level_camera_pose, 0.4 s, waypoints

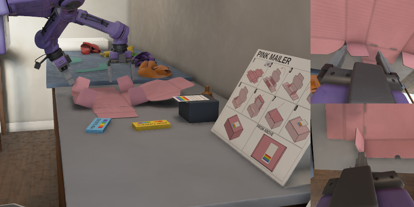R -365 334 1721, 42 89 20, 43 0 -90, 0. L -149 328 1781, 4 100 1, -96 4 -26, 91. Base. Camera 401, 0 24 97, 100 -1 0
R409583680542589520543500410000 L463582695504600501404504474091 B500500500

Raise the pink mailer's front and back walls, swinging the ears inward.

R422579683563572529542500409000 L454578693497600499403496474074
